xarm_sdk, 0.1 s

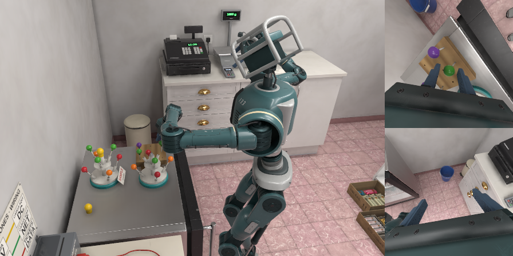R 202 -576 348, 66 -9 -75, 18 -94 27, 110. L 500 -18 84, 35 -9 -93, -77 54 -33, 42. Base. Camera 110 1180 943, 16 -84 -53, -98 -20 1
right.set_servo_cartesian([202.4, -576.4, 348.4, 159.9, -37.2, 23.2])
right.set_gripper_position(850)
left.set_servo_cartesian([499.9, -18.5, 84.1, -160.3, 6.9, -122.7])
left.set_gripper_position(321)
base.move(0.0, 0.0, 0.0)

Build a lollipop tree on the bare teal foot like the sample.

right.set_servo_cartesian([202.4, -576.5, 348.2, 159.9, -37.2, 23.2])
left.set_servo_cartesian([502.6, -19.9, 76.1, -160.2, 6.9, -122.7])
base.move(-0.2, 0.1, 0.0)
